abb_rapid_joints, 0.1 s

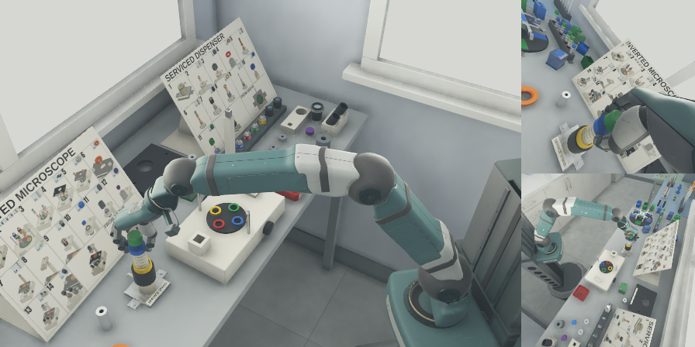R joints 15 31 70 42 0, 720 -160 1013, 2 -1 -100, 97 -25 2, 31, tips 15 24 124, 24 70 126, 7 70 125. Torso joints 489. Base. Camera 586 627 1930, -13 -72 -68, -99 17 1
MoveAbsJ [14.9,30.6,69.6,41.6,-0.2], vmax, fine, tool0;
g_MoveTo 30.9;
Set_thumb [14.9,23.9,124.2];
Set_index [24.0,69.7,125.5];
Set_middle [6.5,69.9,125.4];
Set_torso [488.8];
Set_base [0.0,0.0,0.0];

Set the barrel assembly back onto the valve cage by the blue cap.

MoveAbsJ [14.9,30.7,69.7,41.5,-0.2], vmax, fine, tool0;
g_MoveTo 16.2;
Set_thumb [14.9,33.9,122.2];
Set_index [23.2,64.6,124.5];
Set_middle [6.5,64.9,124.3];
